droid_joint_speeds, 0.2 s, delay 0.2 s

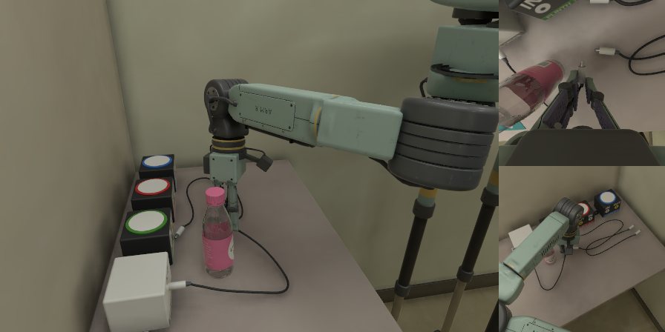R joints -46 102 88 113 85 93 141, 683 -54 67, 6 15 -99, -46 -87 -16, 11. Torso joints 589. Base. Camera 792 509 464, -24 -87 -43, -96 27 -1

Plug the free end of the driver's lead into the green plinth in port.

[0.29, -0.01, 0.24, -0.51, 0.07, 0.11, -0.28, 1.00, 0.000, 0.000, 0.000, 0.00]
